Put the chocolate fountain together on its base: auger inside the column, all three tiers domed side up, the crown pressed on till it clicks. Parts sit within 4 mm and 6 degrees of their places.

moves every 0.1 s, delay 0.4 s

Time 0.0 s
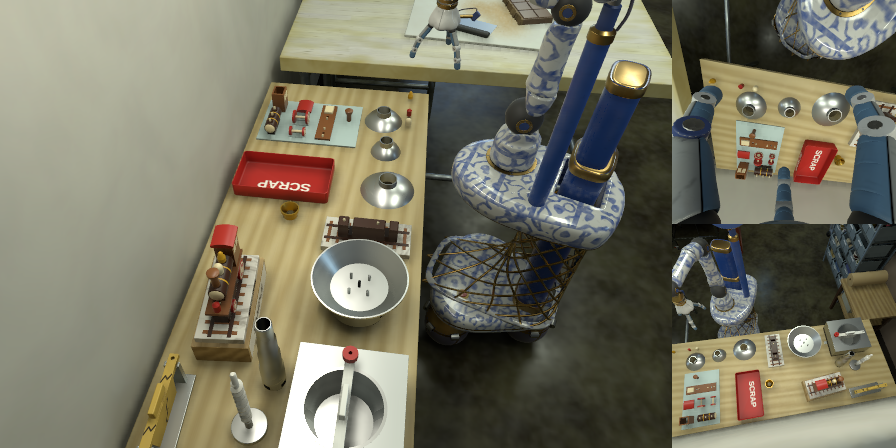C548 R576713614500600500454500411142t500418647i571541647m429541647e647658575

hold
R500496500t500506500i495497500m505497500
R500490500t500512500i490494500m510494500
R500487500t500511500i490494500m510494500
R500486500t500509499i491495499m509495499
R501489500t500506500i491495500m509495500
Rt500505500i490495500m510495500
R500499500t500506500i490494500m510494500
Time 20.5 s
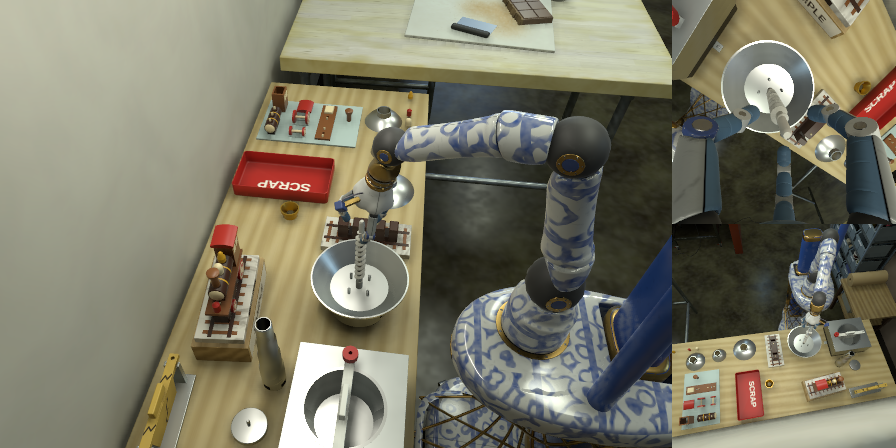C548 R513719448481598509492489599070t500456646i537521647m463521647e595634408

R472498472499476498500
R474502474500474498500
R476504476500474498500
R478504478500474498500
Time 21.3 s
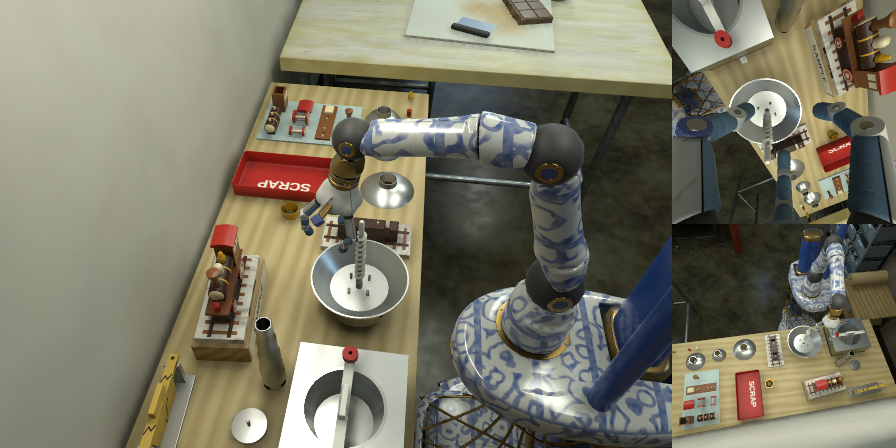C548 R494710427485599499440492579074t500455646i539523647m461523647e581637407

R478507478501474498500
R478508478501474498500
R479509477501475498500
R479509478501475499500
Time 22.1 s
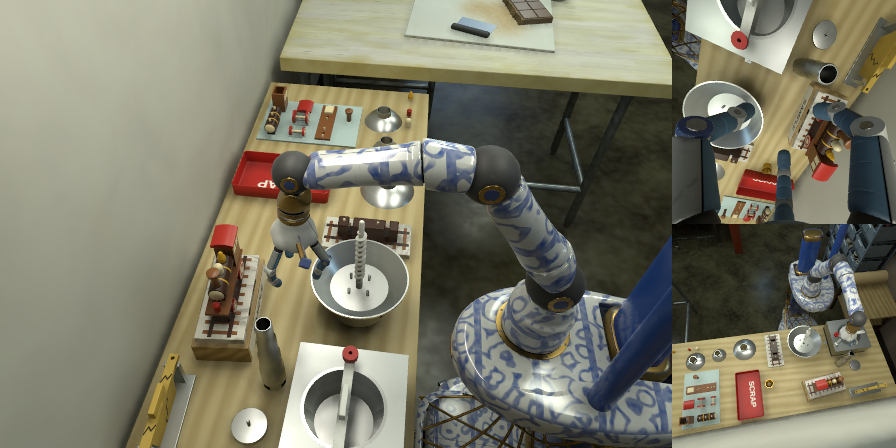C548 R475717407496600494401497513074t500455646i539523647m461523647e559648406

R481516481502475500500
R485518484502476500500
R488517487502480500500
R493512492501486501500
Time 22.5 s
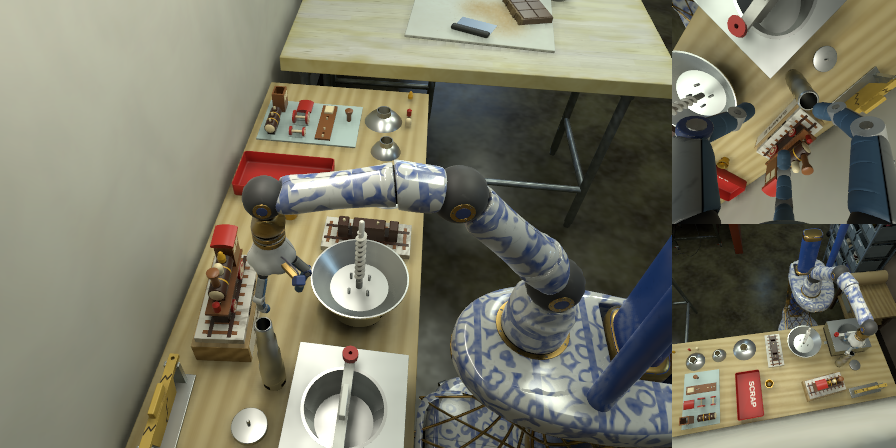C548 R466722398499600497403499474074t500455646i539523647m461523647e548658403

R496508496501492501500
R498504499
R499502499500499500500
hold
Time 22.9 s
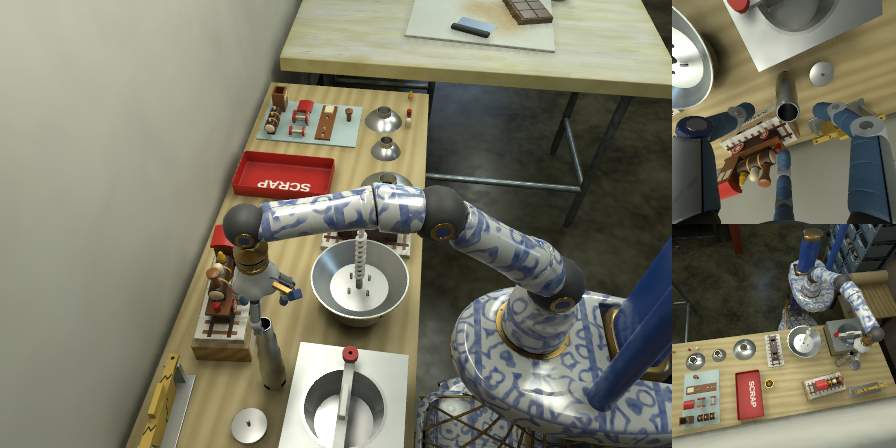C548 R461730392500600500415500447074t500455646i539523647m461523647e542665401

hold
hold
R500508500t500505500i496497500m504497500
R500519500
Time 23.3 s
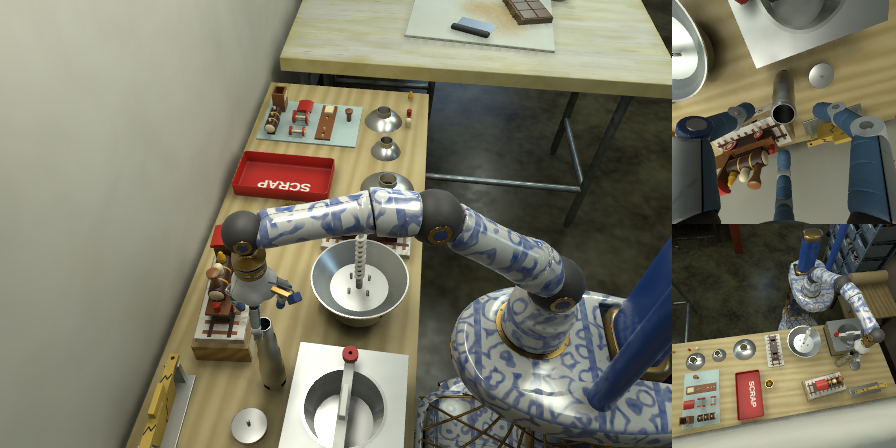C548 R460731391500600500417500444074t500455646i539523647m461523647e541666400

R500535500t500505500i496497500m504498500
R500546500t500501500i499500500m501500500
R500546500t500511498i486492497m514492497
R501539500t500502500i498499500m502499500
R501529500t500508499i489494498m510494498
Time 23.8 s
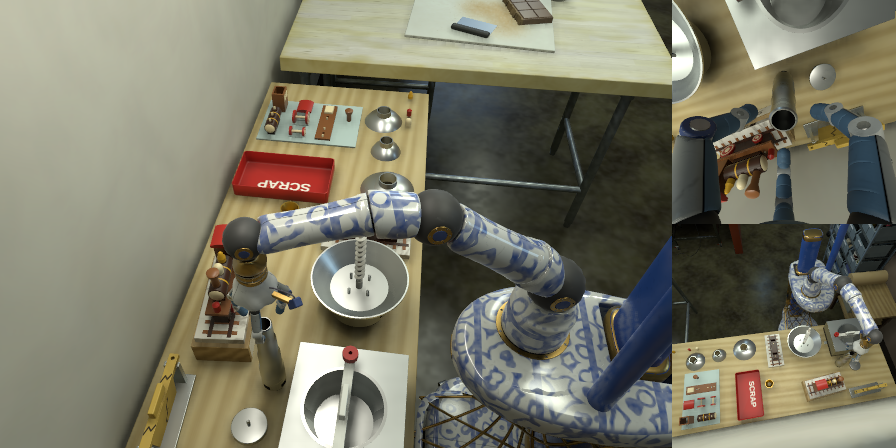C548 R460739391500600500417500444066t500459646i536520647m464520647e541666401

R500519500t500497501i504503501m496502501
R500509500t500497501
Rm495503501
hold
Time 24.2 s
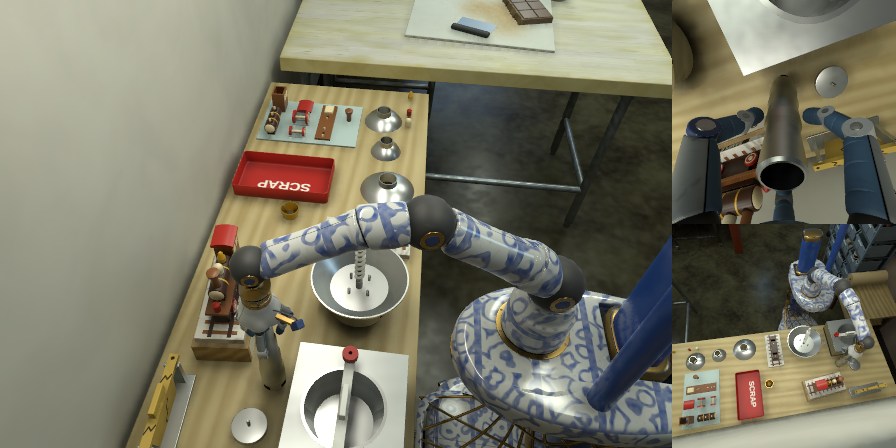C548 R461757391500600500417500444052t500465646i529516646m471517646e538670401

hold
R500500500t500503500i498498500m502499500
Rt500505500i496497500m504498500
Rt500505500
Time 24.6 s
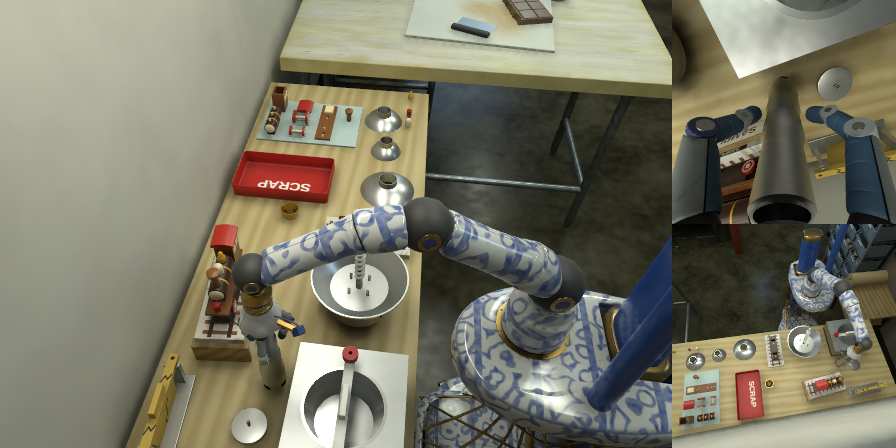C548 R461759391500600500417500444059t500462647i532519647m468519646e538671401

Rt500505500i496498500m504498500
Rt500505500i496498500m504498500
Rt500505500i496498500m504498500
Rt500501500i496498500m504498500
Rt500499500i496498500m504498500
